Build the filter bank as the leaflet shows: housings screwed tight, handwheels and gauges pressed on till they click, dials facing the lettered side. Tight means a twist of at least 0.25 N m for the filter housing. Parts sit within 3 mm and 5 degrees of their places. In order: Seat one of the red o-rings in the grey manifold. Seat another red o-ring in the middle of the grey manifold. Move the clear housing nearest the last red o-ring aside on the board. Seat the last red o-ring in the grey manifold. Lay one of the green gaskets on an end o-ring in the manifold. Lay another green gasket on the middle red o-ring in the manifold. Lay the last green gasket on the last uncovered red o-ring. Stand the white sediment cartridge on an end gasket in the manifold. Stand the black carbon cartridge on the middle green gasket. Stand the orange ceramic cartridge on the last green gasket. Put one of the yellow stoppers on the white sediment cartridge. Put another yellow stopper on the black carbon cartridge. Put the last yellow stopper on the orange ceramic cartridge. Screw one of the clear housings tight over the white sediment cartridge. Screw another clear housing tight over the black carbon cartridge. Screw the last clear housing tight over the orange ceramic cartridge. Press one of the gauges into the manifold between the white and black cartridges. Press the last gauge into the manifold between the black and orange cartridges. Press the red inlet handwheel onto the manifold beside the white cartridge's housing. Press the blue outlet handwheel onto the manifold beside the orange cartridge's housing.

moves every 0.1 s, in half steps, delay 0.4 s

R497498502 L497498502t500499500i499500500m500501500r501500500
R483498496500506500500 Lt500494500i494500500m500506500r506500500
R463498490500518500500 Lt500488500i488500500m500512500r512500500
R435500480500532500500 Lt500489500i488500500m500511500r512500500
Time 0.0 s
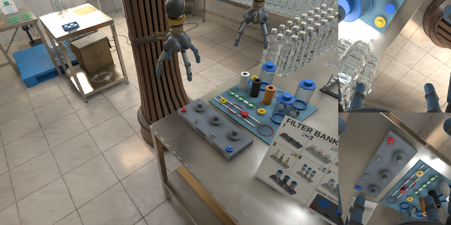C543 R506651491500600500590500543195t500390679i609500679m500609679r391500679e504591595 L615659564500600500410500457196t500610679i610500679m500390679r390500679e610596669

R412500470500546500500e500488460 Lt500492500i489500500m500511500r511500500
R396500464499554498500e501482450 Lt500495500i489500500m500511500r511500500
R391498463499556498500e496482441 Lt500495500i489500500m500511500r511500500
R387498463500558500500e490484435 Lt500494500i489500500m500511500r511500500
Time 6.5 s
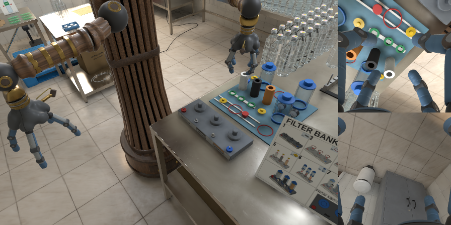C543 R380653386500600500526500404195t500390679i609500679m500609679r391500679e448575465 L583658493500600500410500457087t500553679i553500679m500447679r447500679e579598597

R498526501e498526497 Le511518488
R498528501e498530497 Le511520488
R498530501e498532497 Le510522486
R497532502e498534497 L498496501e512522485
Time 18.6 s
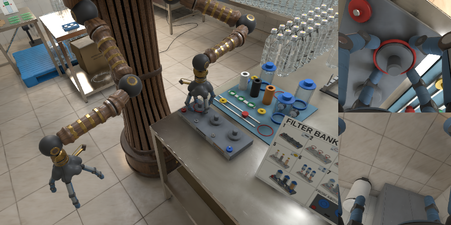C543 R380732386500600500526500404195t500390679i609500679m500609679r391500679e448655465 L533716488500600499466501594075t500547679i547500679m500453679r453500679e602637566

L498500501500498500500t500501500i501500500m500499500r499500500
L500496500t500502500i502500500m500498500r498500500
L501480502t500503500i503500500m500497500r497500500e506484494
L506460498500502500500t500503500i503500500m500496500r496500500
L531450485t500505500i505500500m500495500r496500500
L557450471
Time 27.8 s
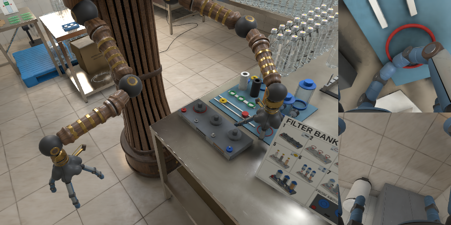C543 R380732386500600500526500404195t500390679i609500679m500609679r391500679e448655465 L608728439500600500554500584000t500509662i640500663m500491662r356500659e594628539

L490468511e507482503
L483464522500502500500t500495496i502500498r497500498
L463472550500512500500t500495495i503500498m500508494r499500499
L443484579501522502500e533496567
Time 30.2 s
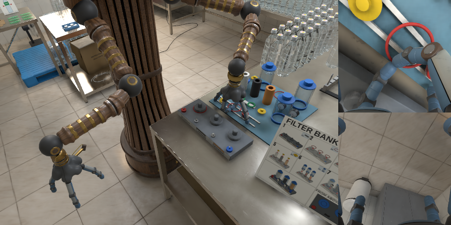C543 R381732386500600500526500404195t500390679i609500679m500609679r391500679e448654465 L575723483500600500582500558000t500508663i618500676m500491663r381500676e610624578

hold
L498498501
Lt500498498m500503498
Lt500500499m500501500
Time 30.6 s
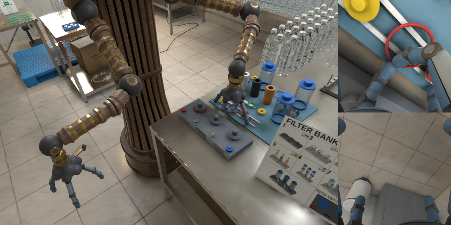C543 R380732386500600500526500404195t500390679i609500679m500609679r391500679e448654465 L575725483500600500582500558000t500508663i618500676m500490663r381500676e609625578

L498498501500498500500t500501500m500499500
Lt500502500m500498500
L498488501t500503500m500497500
L499472503t500503500m500496500
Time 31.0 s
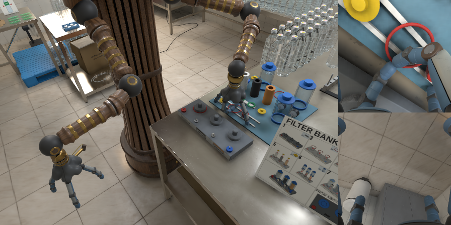C543 R380732386500600500526500404195t500390679i609500679m500609679r391500679e448654465 L575725483500600500582500558000t500509663i618500676m500490663r381500676e609625578

L504452507500502500500t500507500i511500494m500493500r489500494
L510434512i517500490r481500489
L514434515502500499500i517500490m500496500r480500488e511460510
L512448511i514500490r485500489e508468505
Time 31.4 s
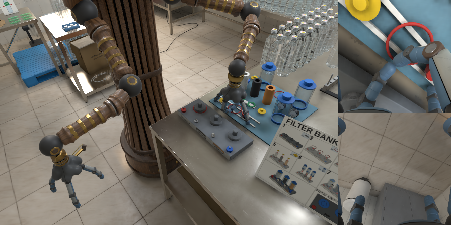C543 R381732386500600500526500404195t500390679i609500679m500609679r391500679e448654465 L575723483500600500581500558003t500511663i618500676m500488663r381500676e609624578

L506466506i511500491r491500492e504478500
Li508500493r494500495e501492494
L498496501i506500495
hold
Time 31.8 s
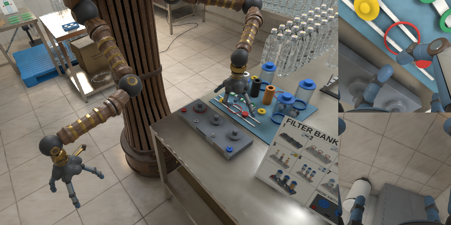C543 R380732386500600500526500404195t500390679i609500679m500609679r391500679e448655465 L578710485501600500581500558015t500517663i635500666m500483663r362500664e612617581

hold
Lt500504503i498500502m500496503r502500502
Lt500524514i490500508m500476514r510500507
Lt500553520i477500515m500450519r522500515
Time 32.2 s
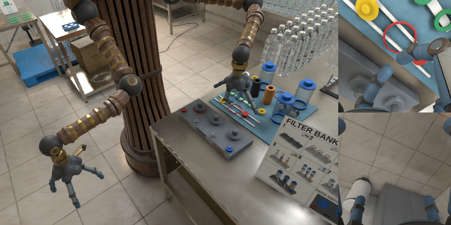C543 R380732386500600500526500404195t500390679i609500679m500609679r391500679e448655465 L579708486500600500582500558016t500517663i646500658m500482663r354500658e612614582

Lt500572514i470500518m500428514r530500517
Lt500559503i474500513m500435503r525500513
Lt500541495m500455496
Lt500519495m500478495
hold
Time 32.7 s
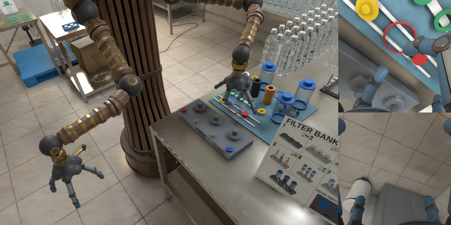C543 R381732386500600500526500404195t500390679i609500679m500609679r391500679e448655465 L579708486500600500581500558064t500543678i636500666m500460677r365500666e612614582

hold
Lt500490500i494500500m500505500r506500500
Lt500486500i488500500m500511500r512500500
L498498501499498498500t500488500i488500500m500512500r511500500
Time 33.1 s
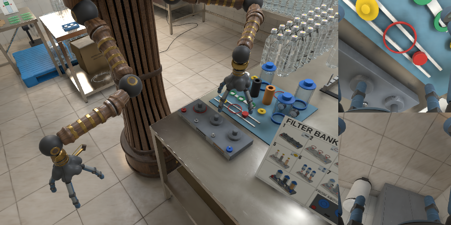C543 R381732386500600500526500404195t500390679i609500679m500609679r391500679e448655465 L579708486500600500581500558195t500608680i611500678m500393680r389500679e612614582

Lt500493500i489500500m500511500r511500500
Lt500496500i488500500m500511500r511500500
Lt500497500i488500500m500511500r511500500
L497498502500498500500t500495500i488500500m500511500r511500500
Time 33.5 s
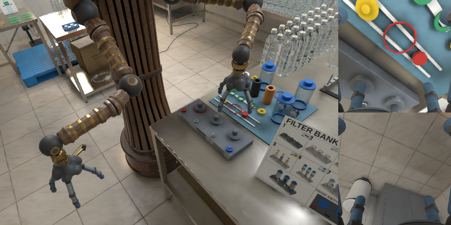C543 R381732386500600500526500404195t500390679i609500679m500609679r391500679e448655465 L579708486500600500581500558184t500600679i603500679m500397679r396500679e612614582

Lt500493500i488500500m500511500r511500500
Lt500492500i488500500m500511500r511500500
L497498499500498500500t500492500i488500500m500511500r511500500
Lt500492500i488500500m500511500r511500500
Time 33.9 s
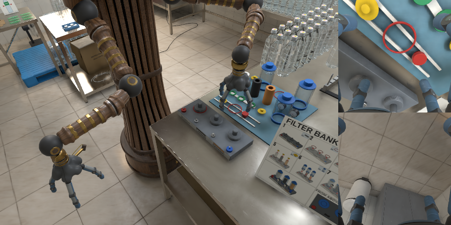C543 R381732386500600500526500404195t500390679i609500679m500609679r391500679e448655465 L579708486501600500581499559162t500592679i588500679m500411679r410500679e612614582

L498500501500496500500t500491500i488500500m500512500r512500500
L502508506500478500500t500491500i488500500m500512500r512500500
L505520508500458500500t500491500i488500500m500512500r512500500
L509530511500432500500t500489500i495500500m500512500r512500500
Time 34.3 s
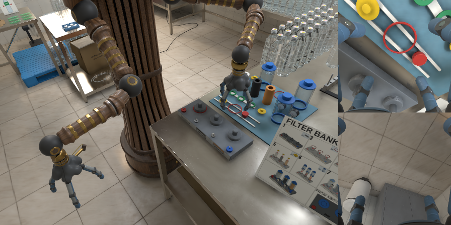C543 R381732386500600500526500404195t500390679i609500679m500609679r391500679e448655465 L579708486501600500580499560139t500583679i574500679m500424679r424500679e612615582

L512534511499416498500t500488500i495500500m500506500r505500500e490546514
L511530510499426498500t500488500i496500500m500505500r506500500e490538511
L505522508500446500500t500497500i498500500r502500500e493530507
L502510506500470500500t500497499i492500498m500508498r509500498
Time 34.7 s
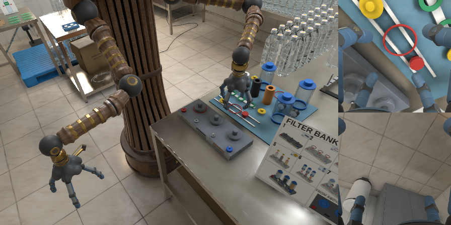C543 R380732386500600500526500404195t500390679i609500679m500609679r391500679e448655465 L580710486500600500569500573114t500572679i560500679m500438679r438500679e612618583

Lt500497500i499500500m500501500r501500500
Lt500495500m500499500
Lt500495500
L498500501t500496499i494500499m500505499r506500499
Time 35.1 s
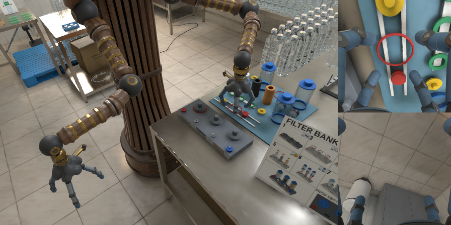C543 R381732386500600500526500404195t500390679i609500679m500609679r391500679e448655465 L582717488500600500521500598093t500559679i555500679m500446679r445500679e610626587

L498504501t500499500i501500500m500499500r499500500
L497510499i501500500r499500500
L497516499
L498520501
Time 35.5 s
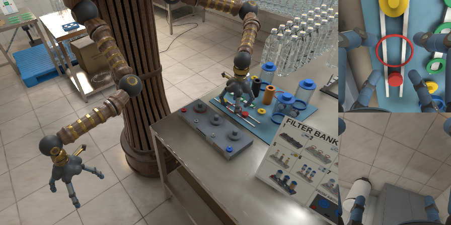C543 R380732386500600500526500404195t500390679i609500679m500609679r391500679e448655465 L582717489500600500517500599088t500555679i553500679m500447679r447500679e610627588

L497520502
L497518502
L497510502
hold
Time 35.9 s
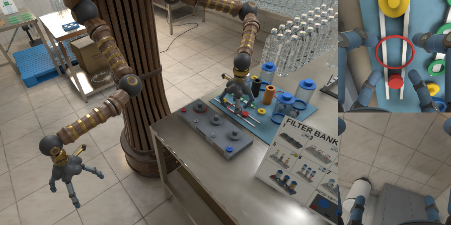C543 R381732386500600500526500404195t500390679i609500679m500609679r391500679e448655465 L583720488500600500517500599087t500554679i553500679m500447679r448500679e609628587

hold
L498498501
L498496501
hold
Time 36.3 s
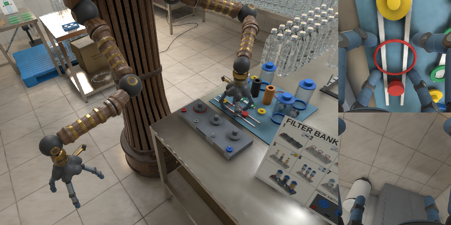C543 R381732386500600500526500404195t500390679i609500679m500609679r391500679e448655465 L582724488500600500517500599087t500554679i553500679m500447679r447500679e608631587

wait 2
Lt500495500i495500500m500505500r505500500
hold
Lt500495500m500505500r505500500
Lt500498500
Lt500498500i498500500m500502500r502500500
hold
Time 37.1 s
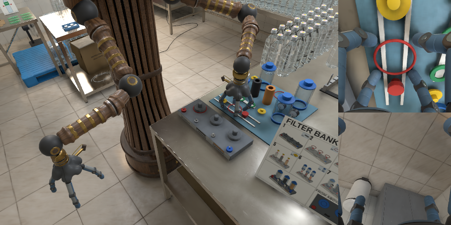C543 R381732386500600500526500404195t500390679i609500679m500609679r391500679e448655465 L582724489500600500517500599086t500553679i552500679m500447679r448500679e608631587

hold
Lr502500499
L498488501
L498468501t500498500i498500500m500502500r502500500
L490442495e509470492
L475420483e510460475
L456416464e505466447
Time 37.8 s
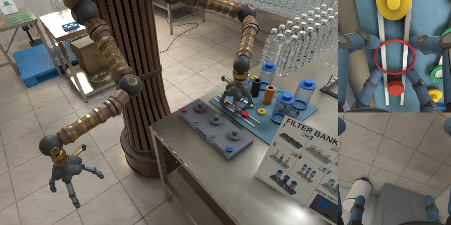C543 R381732386500600500526500404195t500390679i609500679m500609679r391500679e448655465 L582724489500600500517500599075t500547679i547500679m500453679r453500679e608631587

L430430442500500500500t500500499i499500499e496476419
L411452426e486486395
L403472417m500500499
L409500423500502500500i501500500
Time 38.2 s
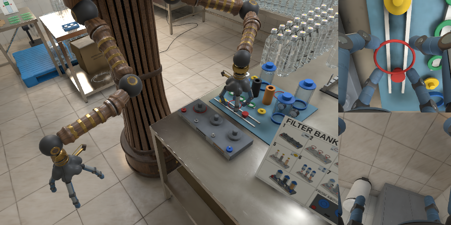C543 R381732386500600500526500404195t500390679i609500679m500609679r391500679e448654465 L580712487501600500517500599074t500546679i547500679m500453679r454500679e610625586

L423532438t500499500i499500500m500501499
L448550459m500501500e468528438
L475552483r501500499
L493538497
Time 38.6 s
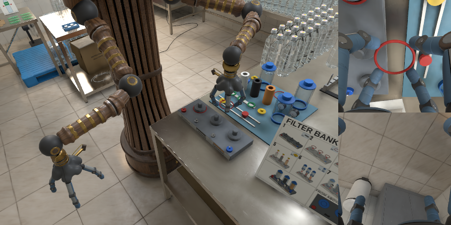C543 R380732386500600500526500404195t500390679i609500679m500609679r391500679e448655465 L563701471501600500517500599074t500547678i546500678m500454679r454500679e608621565

L499518503
hold
hold
hold
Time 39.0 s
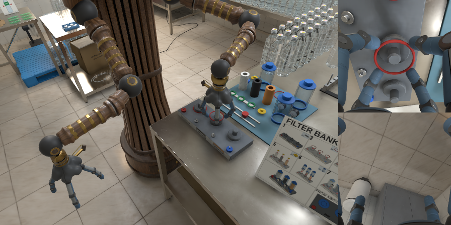C543 R380732386500600500526500404195t500390679i609500679m500609679r391500679e448655465 L551710461501600501518499598074t500547678i546500678m500453678r454500679e601627552

L498502501498500501500
L498508501499500503500
L499514503
L499518503
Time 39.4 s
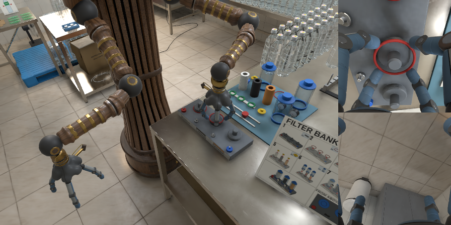C543 R380732386500600500526500404195t500390679i609500679m500609679r391500679e448655465 L551712461501600500518500598074t500547679i547500679m500453679r453500679e601628552

L499512503
hold
hold
hold
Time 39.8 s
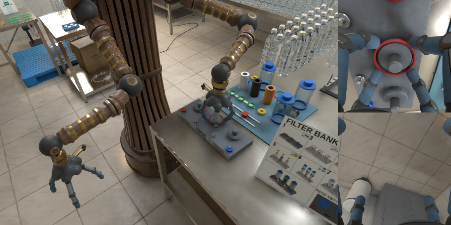C543 R380732386500600500526500404195t500390679i609500679m500609679r391500679e448655465 L551716461499600500518501598075t500547679i547500679m500453679r453500679e600630553

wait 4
Lt500499500i499500500r501500500
L499498503500498500500t500501500i499500500m500501500r501500500
Li501500500m500499500r499500500
L499496503t500502500i502500500m500498500r498500500
L498476501t500502500i503500500m500497500r497500500
L502454503t500503500i503500500m500496500r497500500
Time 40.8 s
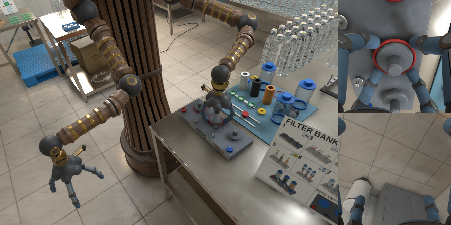C543 R380732386500600500526500404195t500390679i609500679m500609679r391500679e448655465 L551716461499600500518501598075t500547679i547500679m500453679r453500679e600631553

L519430507500502500500t500504500i504500500m500496500r496500500e515460505
L540416510e521450515
L566424518m500498500e524454530
L587438521e524462542
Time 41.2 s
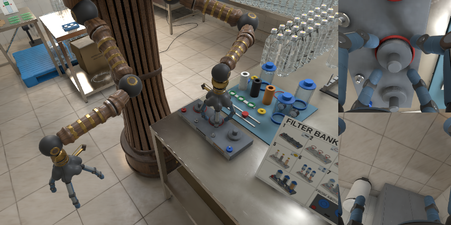C543 R380732386500600500526500404195t500390679i609500679m500609679r391500679e448655465 L552713461499600500517501599080t500550679i550500679m500451679r451500679e601630553

L605450523r499500500e523468547
L614460527e521472551
L620466528e518474550
L618466529e515474545
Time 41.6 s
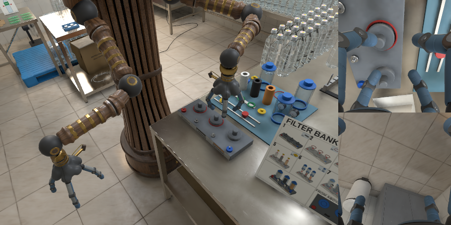C543 R380732386500600500526500404195t500390679i609500679m500609679r391500679e448654465 L563697464500600499518501598087t500553679i553500679m500447679r447500679e606620558

L618468529501498497500e511476536
L618468529e509478532
L620466528e507476526
L617466528e505480518
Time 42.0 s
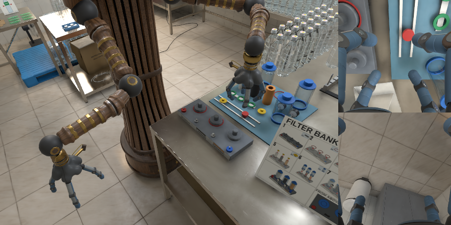C543 R381732386500600500526500404195t500390679i609500679m500609679r391500679e448655465 L589688470499600499518501598087t500553679i553500679m500447679r447500679e611614571

L617468528e503480512
L618468529e503476505
L618466529e502478499
L617466528e500482488
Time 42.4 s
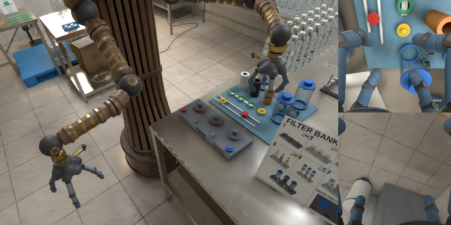C543 R381732386500600500526500404195t500390679i609500679m500609679r391500679e448655465 L616681476499600500517501598087t500553679i553500679m500447679r447500679e613608581

L617466528e499478477
L614472527e496482472
L603490524e496494460
L587510521e494504457
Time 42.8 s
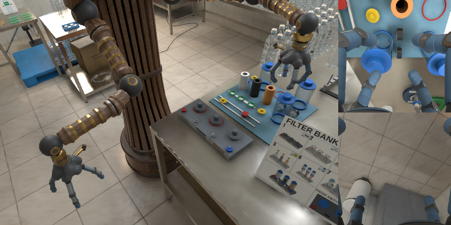C543 R381732386500600500526500404195t500390679i609500679m500609679r391500679e448655465 L642675483499600500517501598087t500553679i553500679m500447679r447500679e614603584

L554530513
L520536506
L501526502
hold
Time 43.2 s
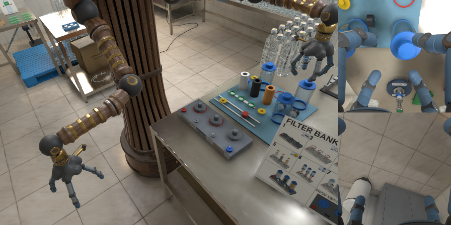C543 R381732386500600500526500404195t500390679i609500679m500609679r391500679e448654465 L667671488498600500517501598087t500553679i553500679m500447679r447500679e613600579

L496496500501498497500
hold
hold
hold
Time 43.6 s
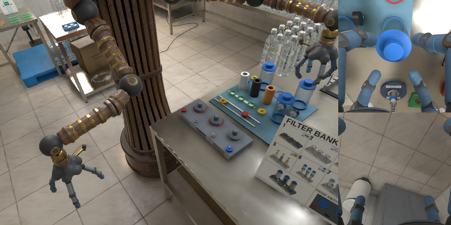C543 R381732386500600500526500404195t500390679i609500679m500609679r391500679e448654465 L673677490499600500517500598087t500553679i553500679m500447679r447500679e613603576

hold
hold
L494496502
hold
hold
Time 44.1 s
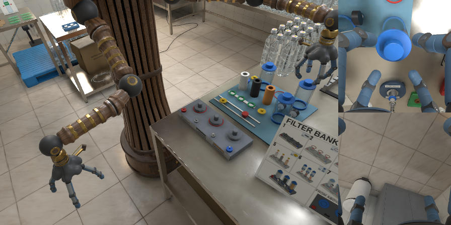C543 R381732386500600500526500404195t500390679i609500679m500609679r391500679e448654465 L673677489500600500517500599087t500553679i553500679m500447679r447500679e613603576

hold
L496504500t500494500i494500500m500506500r506500500
L493510500t500489500i489500500m500511500r511500500
L494516502499502498500t500488500i488500500m500512500r512500500
L497520502t500488500i488500500m500512500r512500500
L497524502t500498499i497500499m500503499r503500499
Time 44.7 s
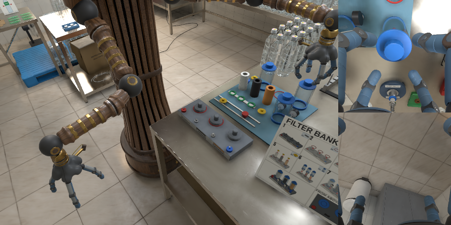C543 R381732386500600500526500404195t500390679i609500679m500609679r391500679e448654465 L672677489500600500517500599087t500553679i553500679m500447679r447500679e613603576

L496522500t500498499i497500499m500503499r503500499
L496510500t500498500i497500500m500503500r503500500
Lt500498500i497500500m500502500r502500500
L497496502
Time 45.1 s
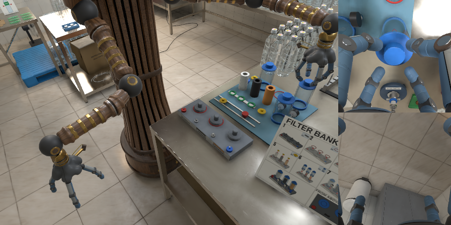C543 R381732386500600500526500404195t500390679i609500679m500609679r391500679e448654465 L672682489501600500517500598059t500538679i539500679m500460679r460500679e613605577

Lt500499500i499500500m500501500r501500500
Lt500498500i496500499m500504499r504500499
Lt500499500i499500500m500501500r501500500
Lt500494501i494500501m500506501r506500501
Lt500489501i490500501m500510501r510500501
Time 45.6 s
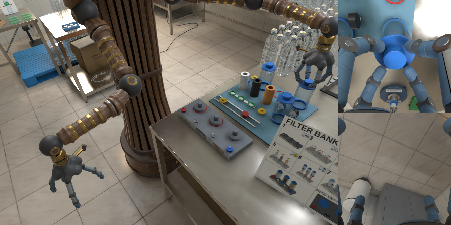C543 R381732386500600500526500404195t500390679i609500679m500609679r391500679e448654465 L672684489501600500517500598055t500537678i537500679m500463678r463500678e612607577

Lt500489500i489500500m500511500r511500500
Lt500493497i490500496m500510496r510500496
Lt500488492i481500489m500519489r518500489
Lt500481488i472500482m500528483r528500483
L497492499
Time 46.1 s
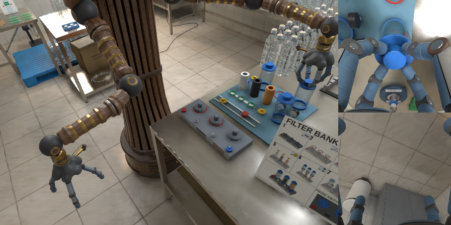C543 R381732386500600500526500404195t500390679i609500679m500609679r391500679e448654465 L672685489501600500517500598039t500529680i529500680m500470680r470500679e612607577

L500472493i473500484
L504458483e497476457
L507476474e491484442
L507506470500500500500e486502433
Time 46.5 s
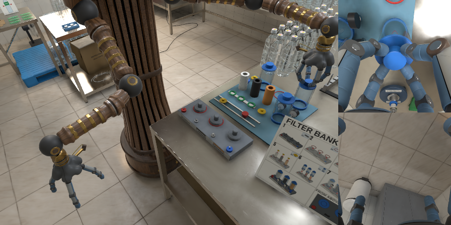C543 R381732386500600500526500404195t500390679i609500679m500609679r391500679e448654465 L672685489500600500517500598035t500527678i527500678m499472678r472500678e612607577

L504512481
L500502496
hold
hold
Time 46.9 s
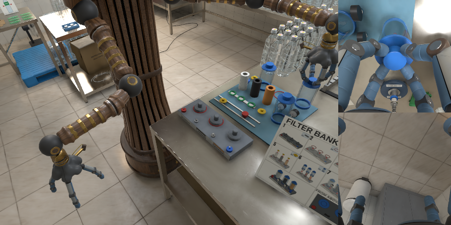C543 R380732386500600500526500404195t500390679i609500679m500609679r391500679e448655465 L674681485500600500517500598035t500527678i527500678m499472678r472500678e612604571

hold
hold
L496494498
hold
